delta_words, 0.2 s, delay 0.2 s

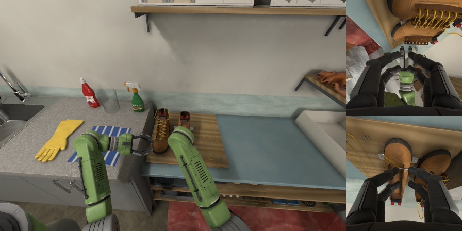R 41 581 422, 5 83 55, -100 8 -4, 18, tips 18 -18 147, 18 16 147, -18 16 147, -18 -16 147. L -111 529 377, 84 46 29, 2 -56 83, 14, tips 18 15 147, 18 -15 147, -18 -15 147, -18 15 147. Base. Camera 725, 0 67 74, 100 -1 0

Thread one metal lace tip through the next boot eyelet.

R left 9 down 6 away 4 tipnear 3 ccw 18 tipright 15 close 10t500504499i500495498m500496498r500505498 L open 1t500499500i500499499m500500500r500500500 B500500500
